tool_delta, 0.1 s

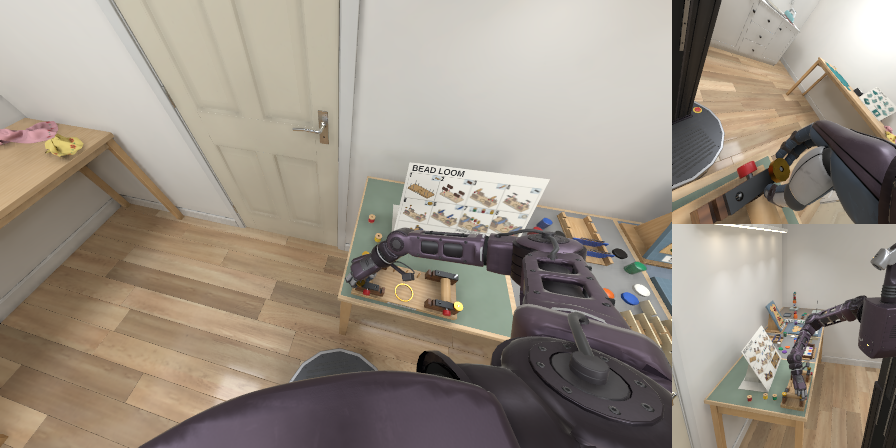R 76 662 248, 1 100 0, -96 1 -26, 30, tips 12 18 104, 20 60 105, 5 61 105, -8 34 54, -18 33 48. Base. Head -8 55. Camera 748, 0 82 57, 100 0 0

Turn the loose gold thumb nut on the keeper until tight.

R500502499500500442501t501501500i500501500m500500500r500500501l501500501 B500500500 E499500
